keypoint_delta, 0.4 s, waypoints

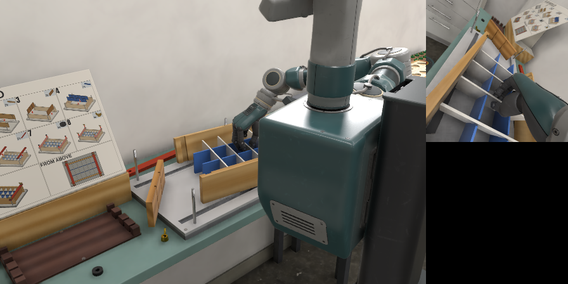R 88 600 1198, 0 100 1, -93 0 -38, 1, tips 15 38 125, 20 54 125, 4 55 126, -10 40 66, -22 39 60. Base. Camera 660, -1 43 90, 100 3 0

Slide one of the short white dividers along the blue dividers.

R490500496496499499504499502t501514495i499491496m500499500r500500501l500500501
